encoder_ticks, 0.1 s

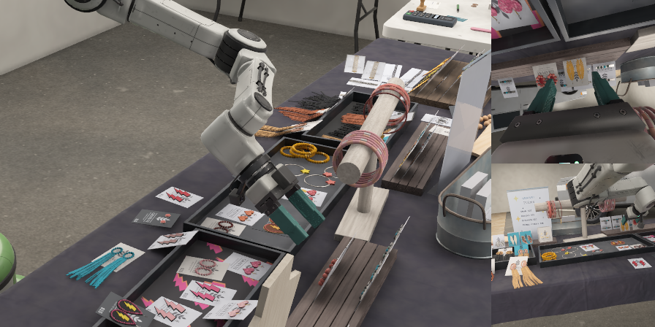R joints 30 71 87 85 -21 -70 -76, 593 -644 89, 52 -62 -59, 75 66 -4, 69. Torso joints 337. Camera -20 -1802 823, 35 84 -43, 93 -36 6
2385,2856,3040,3012,1813,1256,1189,69,337

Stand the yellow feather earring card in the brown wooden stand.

2371,2865,3049,3105,1813,1181,1156,94,337
